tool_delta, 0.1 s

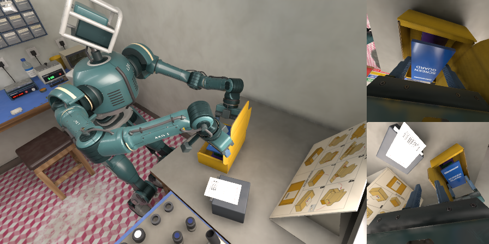R 65 524 450, 30 93 22, -59 0 81, 35. L 110 643 653, -21 91 -35, 86 0 -51, 81. Base. Camera 729, -8 65 76, 99 12 0

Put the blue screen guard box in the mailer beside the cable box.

R500500500 L509501524500500500498
